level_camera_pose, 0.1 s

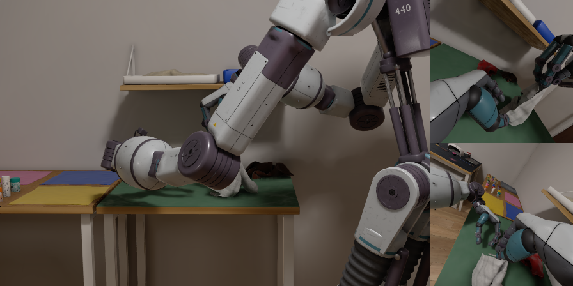R 1 247 1910, 0 100 0, -93 0 38, 0, tips 20 49 155, 30 61 154, 6 63 156. L -76 367 1902, 90 43 -2, -3 1 -100, 34, tips 21 -30 153, 30 -85 154, 6 -86 154. Base. Camera 1202, 0 14 99, 100 1 0
R500562727500600500407500538000t500500500i500500500m500500500 L481592726590543498497501400034t500500500i500500500m500500500 B500500500

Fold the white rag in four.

Rt502513496i500495498m500495498 L482592725590543498497501400034i500501500m500499500
